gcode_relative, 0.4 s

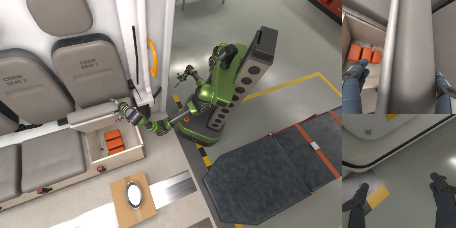R 437 -341 155, 51 15 -85, 15 -99 -8, 126, tips 0 -75 146, 12 74 147, -12 74 147. L 615 526 718, 69 2 -73, 59 -59 55, 126, tips 0 79 143, 12 -72 147, -12 -72 147. Camera 98 941 1774, 13 -46 -88, -92 -39 7

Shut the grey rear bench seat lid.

T1 G91 G1 X0.2 Y0.3 Z-0.1
T2 G91 G1 X-48.4 Y48.2 Z-33.4 A-8.6 B-8.9 C0.9 S122.6
T2 M100 (thumb) 0.0 -3.7 1.4
